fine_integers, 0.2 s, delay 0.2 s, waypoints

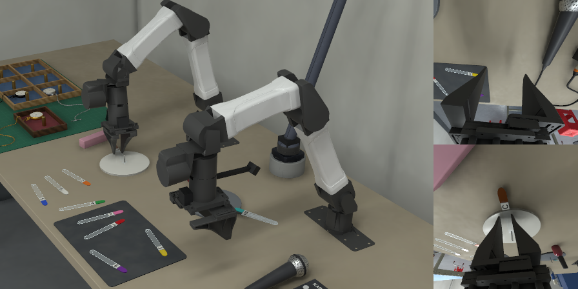R 382 -301 19, 5 21 -98, -99 14 -2, 22. L 398 293 109, -2 -3 -100, 7 100 -4, 75. Camera 1101 1416 980, -47 -76 -45, -86 51 2
38160,-30114,1908,-19402,22359,1957,2175,39850,29276,10910,-1076,-31220,544,7500

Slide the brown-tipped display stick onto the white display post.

37813,-28743,3908,-19439,22359,2123,1677,39849,29269,10908,-1079,-31218,543,7500
